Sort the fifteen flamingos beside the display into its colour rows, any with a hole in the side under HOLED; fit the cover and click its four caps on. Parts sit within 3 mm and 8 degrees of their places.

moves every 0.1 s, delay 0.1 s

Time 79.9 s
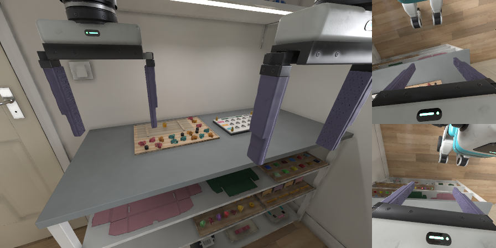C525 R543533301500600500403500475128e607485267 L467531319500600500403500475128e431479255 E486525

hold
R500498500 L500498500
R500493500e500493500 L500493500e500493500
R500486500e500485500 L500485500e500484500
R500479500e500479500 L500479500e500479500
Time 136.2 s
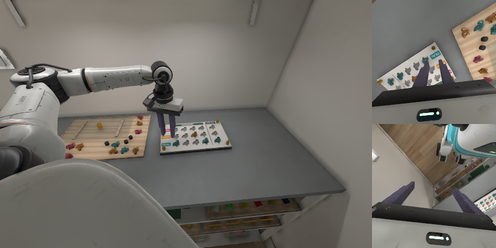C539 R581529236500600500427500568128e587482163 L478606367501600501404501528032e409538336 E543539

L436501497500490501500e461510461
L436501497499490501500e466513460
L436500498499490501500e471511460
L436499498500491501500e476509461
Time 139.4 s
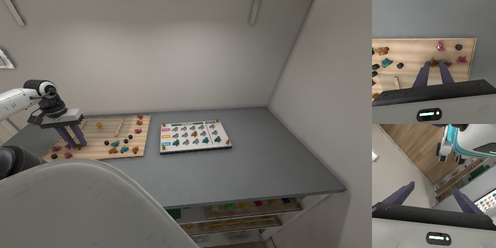C539 R581528236500600500427500568128e587481163 L382618363499600500403499477032e378548288 E543539

hold
hold
hold
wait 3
L500497500
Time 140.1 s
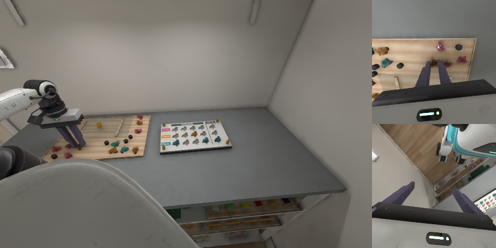C539 R581528236500600500427500568128e587481163 L382618363499600500403499477023e378548288 E543539

L500493500
L500488500
L501484500
L506483500500497500500e500499500
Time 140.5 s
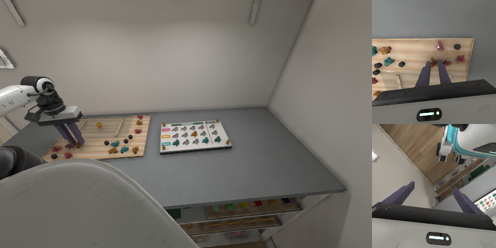C539 R581528236500600500427500568128e587481163 L382614363499600500403499477023e378547288 E543539

L512483501500493500500e501502504
L520485503500487500500
L530488504500481500500
L542491505500474500500
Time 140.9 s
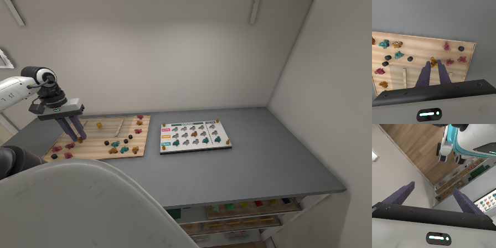C539 R581529236500600500427500568128e587481163 L389607363499600500407499463023e378547289 E543539

L551494506500469499500e505500518
L557497507500465499500e508501525
L559500507500463499500e510500528
L560500507500462499500
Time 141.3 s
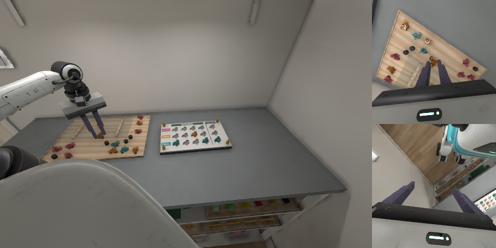C539 R581529236500600500427500568128e587482163 L411605366499600500435499424023e380547297 E543539

L560500507500462499500
L560500507500462499500
L560500508500462499500
L560500508500462500500
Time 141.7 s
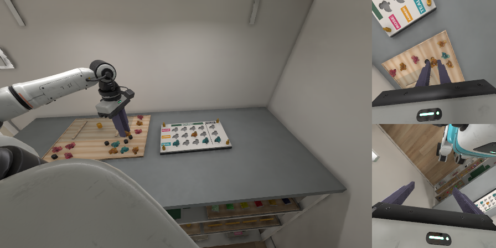C539 R581529236500600500427500568128e587481163 L438605369500600499485499401023e387543311 E543539

L560500507500462500500
L560500507501462499500
L559500507501462499500
L555502507500465499500
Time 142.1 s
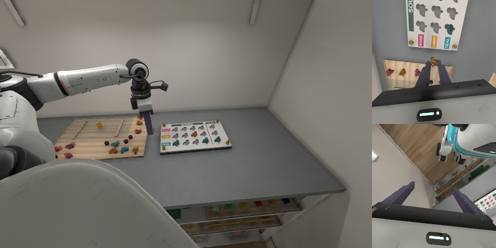C539 R581529236500600500427500568128e587482163 L464605372500600499541499409023e400539328 E543539

L549505507501469499500
L539508505501475500500e530494518
L529510503501481500500e524495513
L520509503500487499500
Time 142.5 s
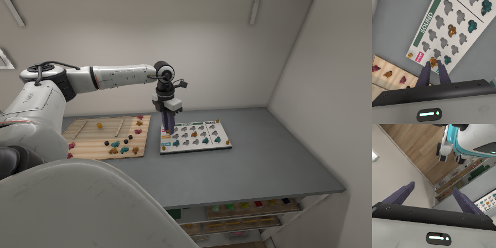C539 R581529236500600500427500568128e587482163 L484608375500600499575500434023e416537340 E543539

L513508502500492499500
L507506501500496500500
L502503500501498500500
L501501500
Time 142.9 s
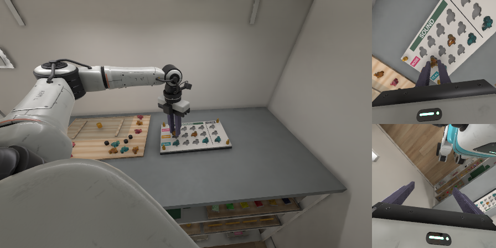C539 R581529236500600500427500568128e587481163 L489611375500600500582500443023e422536343 E543539

hold
hold
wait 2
L499503500
L499506500499499500500
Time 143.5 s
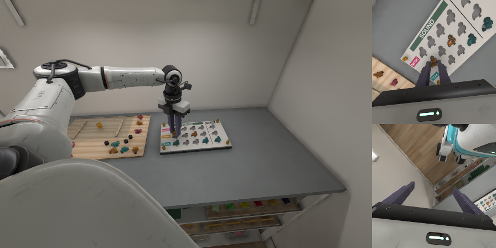C539 R581529236500600500427500568128e587481163 L489611375500600500582500443023e421536342 E543539

L499508500
L500508500
L500507500
L500505500
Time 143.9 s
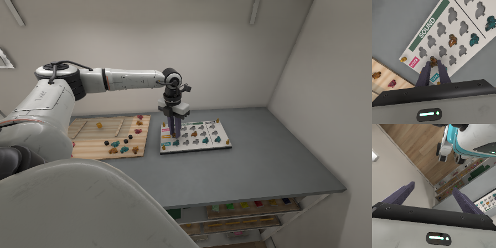C539 R581529236500600500427500568128e587481163 L489614375500600499583499444023e422537343 E543539

L500504500
L500503500
hold
hold
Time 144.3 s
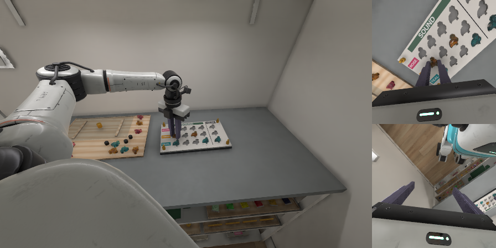C539 R581529236500600500427500568128e587481163 L489616376501600499583499444023e422537343 E543539

L500501500500500501510
L500501500500500501506
hold
hold
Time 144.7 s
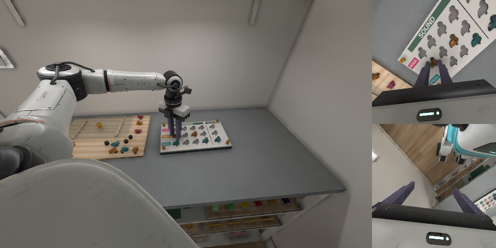C539 R581529236500600500427500568128e587481163 L489616376500600500583500444033e422537343 E543539

L500497500
L500491500
L497486499
L492483497500501500500
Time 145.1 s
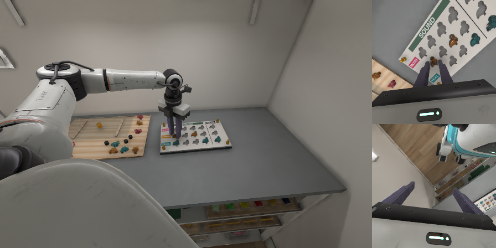C539 R581529236500600500427500568128e587481163 L488614375500600500583500444029e422537343 E543539

L484482495500501500504
L474485492500502500500
L463488488500503500500
L453492485500503500500
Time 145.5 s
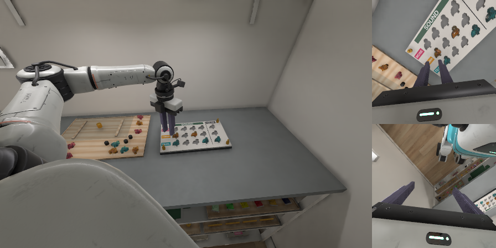C539 R581529236500600500427500568128e587481163 L480607373500600500581500442029e415536339 E543539

L446495483500503500500
L442498481499504500500
L443502481499504500500
L447506483499503501500e469514458
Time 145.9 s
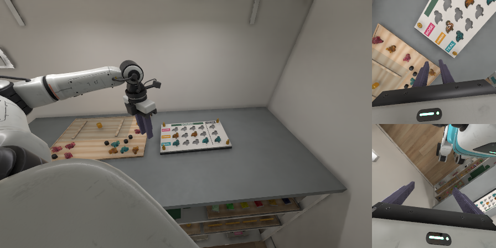C539 R581529236500600500427500568128e587481163 L456605365501600500578500437033e396540324 E543539

L455510486500503501500
L466514489
L475515491499501501500
L484514495
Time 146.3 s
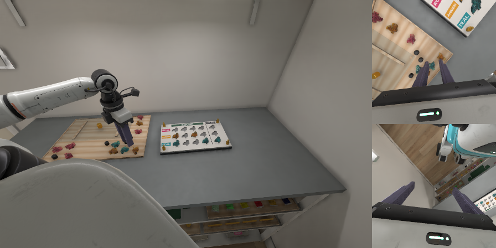C539 R581529236500600500427500568128e587482163 L438610359500600500576500435033e385545307 E543539

L490512497500501500500
L495507499
L498503499
hold
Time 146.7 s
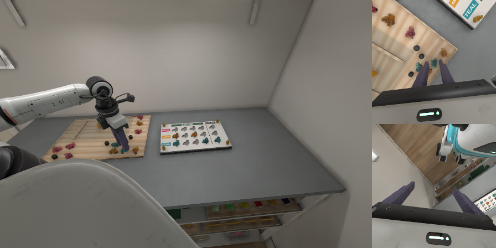C539 R581529236500600500427500568128e587482163 L434614358500600500575500434033e383546303 E543539

hold
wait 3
L500503500500501501500
L499506500500503501500
L499508500
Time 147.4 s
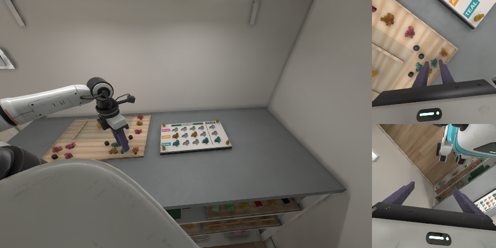C539 R581529236500600500427500568128e587482163 L434615358500600500574500433033e383546303 E543539

L500508500
L500505500
L500503500
hold
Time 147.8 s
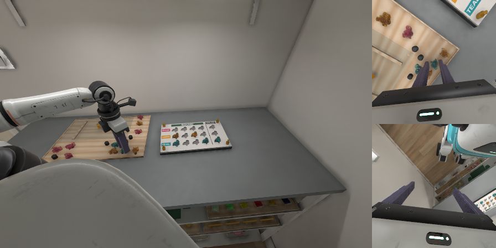C539 R581529236500600500427500568128e587482163 L434618358499600500573500432033e383545303 E543539

hold
L500500500500500500467
hold
hold
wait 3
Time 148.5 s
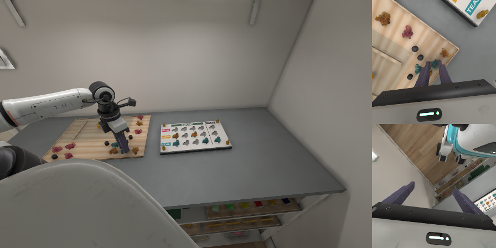C539 R581529236500600500427500568128e587482163 L434618358499600500573500432023e383545303 E543539

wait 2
L500497500
L500493500
L500488500
L501484500
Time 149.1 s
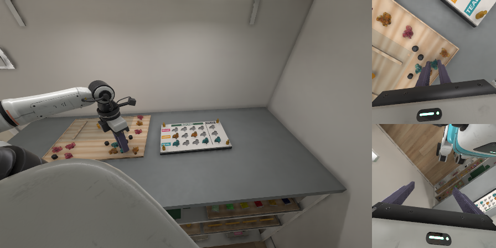C539 R581529236500600500427500568128e587482163 L434617358499600500573500432023e383545303 E543539

L503483500500503500500e501503502
L506483501500508500500
L512485502500514500500
L518488502499520500500
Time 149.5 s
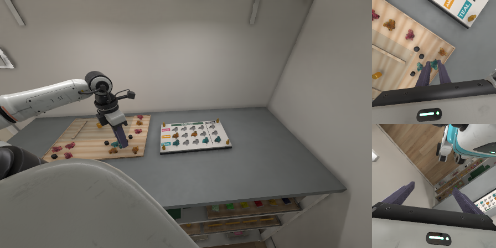C539 R581528236500600500427500568128e587481163 L435609358500600500569501428023e383545304 E543539

L525491502499527500500
L530494504500532500500
L533497504500536500500
L535500503500538500500
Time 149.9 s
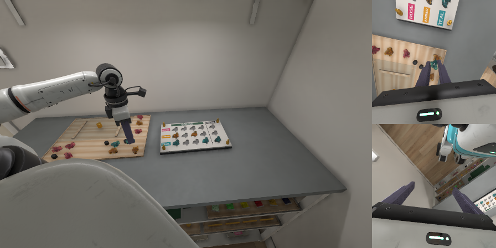C539 R581528236500600500427500568128e587481163 L445605359499600500537500407023e387543312 E543539

L536500504500538499500
L535500504500538499500
L535500504500539499500
L536500504500539499500
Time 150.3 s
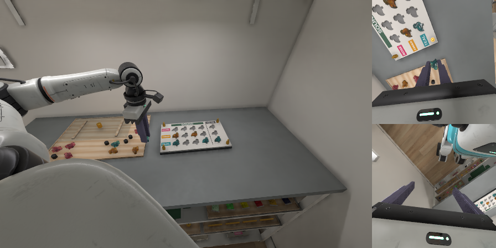C539 R581528236500600500427500568128e587481163 L461605361499600500479500402023e396540324 E543539

L536500504500539500500
L535500504500539500500e527493521
L535500504500539499500e528492519
L535500504501538499500e527492517
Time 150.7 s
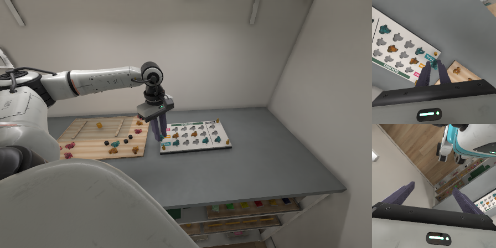C539 R581529236500600500427500568128e587481163 L476605362499600500428500431023e407538334 E543539

L535500504501538500500
L535499504500539500500
L535500504500539500500
L535501504500538499500
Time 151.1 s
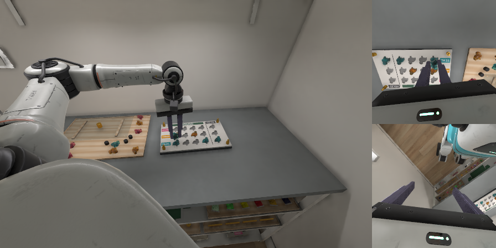C539 R581529236500600500427500568128e587481163 L492605364500600500402500482023e420535342 E543539

L533502503500536499500
L529505503500532499500
L523507503501526499500
L517510502501519500500e517499504
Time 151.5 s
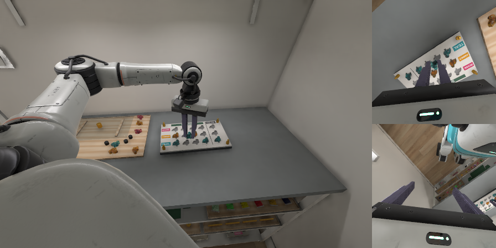C539 R581529236500600500427500568128e587481163 L506606366501600500406501535023e433534347 E543539

L511510501500513500500
L508508501500508500500
L504506501500504500500
L502503500500502500500
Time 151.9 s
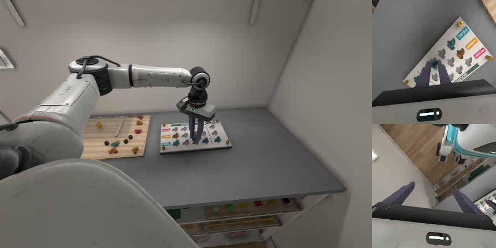C539 R581529236500600500427500568128e587481163 L512610366500600500417500555023e439535348 E543539

L500501500
hold
hold
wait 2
L500504500501501500500
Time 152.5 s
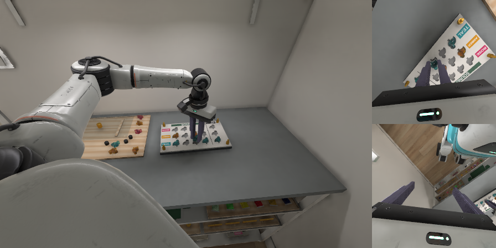C539 R581529236500600500427500568128e587481163 L512611366500600500418500557023e440535348 E543539

L500507500501502500500
L500508499
L500507499
L500506500
